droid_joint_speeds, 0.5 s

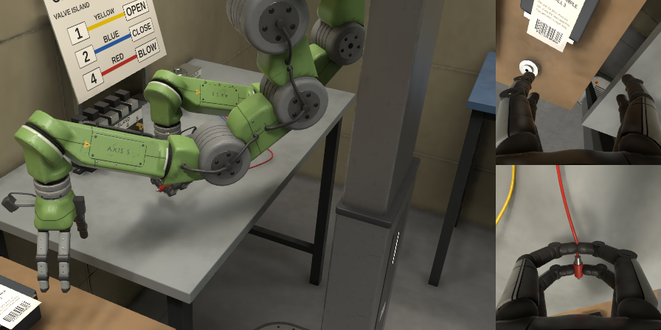R joints -49 -6 37 75 130 135 22, 345 112 51, 0 1 -100, -92 39 0, 0, tips 19 -7 129, 18 4 130, -18 11 129, -18 -12 129. L joints 45 -21 63 69 57 -144 129, 350 465 106, 0 0 -100, 45 -89 0, 126, tips 18 74 147, 18 -74 147, -18 -74 147, -18 74 147. Torso joints 805. Base. Camera -302 1094 836, 35 -78 -52, -90 -43 3

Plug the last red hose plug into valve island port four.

[0.54, -0.14, 0.03, 0.20, -0.14, 0.17, 0.47, 1.00, 0.000, 0.000, 0.000, 0.000, 0.000, 0.000, 0.000, 0.000, 0.000, 0.000, 0.000, 0.000, 0.00, 0.00, 0.00, 0.00, 0.00, 0.00, 0.00, 0.00, 0.000, 0.000, 0.000, 0.000, 0.000, 0.000, 0.000, 0.000, 0.000, 0.000, 0.000, 0.000, 0.000, 0.000, 0.000, 0.000]
